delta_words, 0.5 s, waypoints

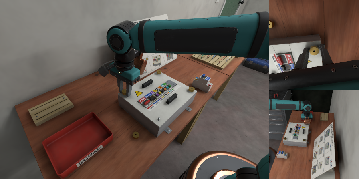R -29 376 419, 0 100 0, -79 0 62, 32. Base. Camera 460, 2 66 75, 100 -3 0

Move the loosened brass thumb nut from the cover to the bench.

R left 1 down 1 cw 19 close 32 B500500500
